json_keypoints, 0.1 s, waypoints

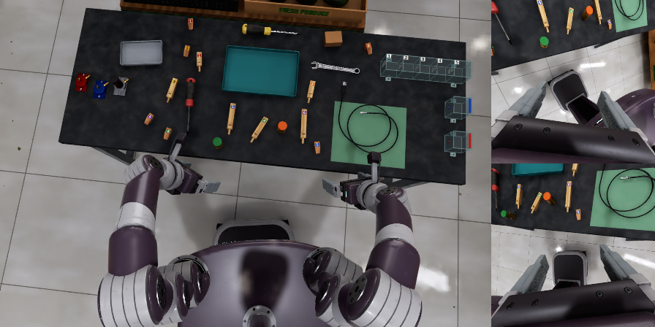R 301 -253 225, 36 20 -91, 13 -98 -16, 94. L 330 135 262, 8 -40 -91, -58 -77 28, 94. Base. Camera 190 8 1201, 18 1 -98, -6 -100 -2
{"right": {"points": [257.2, -276.8, 334.5, 293.1, -197.1, 234.5, 308.1, -308.6, 216.0]}, "left": {"points": [321.1, 182.8, 372.2, 297.5, 91.6, 278.6, 363.1, 179.0, 246.2]}, "base": [0.0, 0.0, 0.000]}

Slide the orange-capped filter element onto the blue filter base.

{"right": {"points": [257.2, -277.0, 334.5, 293.1, -197.1, 234.6, 308.1, -308.5, 215.9]}, "left": {"points": [319.8, 181.9, 372.7, 296.4, 90.7, 278.9, 362.0, 178.2, 246.8]}, "base": [25.0, 33.9, -0.059]}
